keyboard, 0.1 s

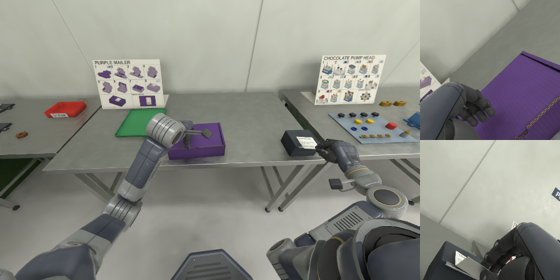R 441 423 374, -3 67 74, 8 -74 67, 0, tips 15 42 123, 21 53 125, 4 53 125, -12 49 120, -27 51 109. L -86 411 413, 0 98 19, -8 19 -98, 47, tips 15 -17 124, 21 -79 125, 4 -79 125, -13 -79 122, -27 -80 109. Base. Head -6 45. Camera 1328, 0 70 71, 100 0 0

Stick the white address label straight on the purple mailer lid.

R> d1 r14 s8 L> a5 w5 e3 x7 thumb 0 -5 0 index 0 -1 0 middle 0 -2 0 ring 0 3 0 little 0 3 0
